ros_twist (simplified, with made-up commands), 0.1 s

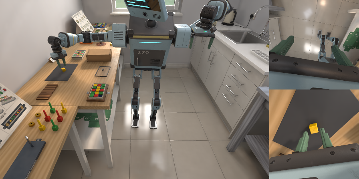R 222 -727 61, -1 1 -100, -80 59 1, 34. L 332 320 299, 0 0 -100, 0 -100 0, 110. Base. Camera 1331 -51 675, -80 -5 -60, -6 100 1

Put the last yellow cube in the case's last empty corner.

right_twist: {linear: {x: 0.006, y: -0.005, z: -0.047}, angular: {x: 0.00, y: 0.00, z: 0.04}}
right_gripper: {position: 0.034}
left_twist: {linear: {x: 0.000, y: 0.000, z: 0.000}, angular: {x: 0.00, y: 0.00, z: 0.00}}
left_gripper: {position: 0.110}
cmd_vel: {linear: {x: 0.000, y: 0.000}, angular: {z: 0.00}}
